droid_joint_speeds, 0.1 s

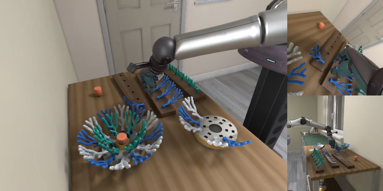R joints -46 81 -74 82 43 58 64, 602 -47 104, -5 -1 -100, 11 -99 0, 11, tips 15 29 125, 15 65 126, 7 44 74, -10 40 66, -22 40 59. Torso joints 729. Base. Camera 810 531 508, -25 -78 -57, -94 34 -6

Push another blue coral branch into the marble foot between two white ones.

[0.06, 0.07, 0.02, -0.08, 0.01, -0.01, 0.10, 0.89, 0.000, 0.000, 0.000, 0.000, 0.000, 0.000, 0.000, 0.000, 0.000, 0.000, 0.000, 0.000, 0.000, 0.000, 0.000, 0.000, 0.000, 0.000, 0.00]
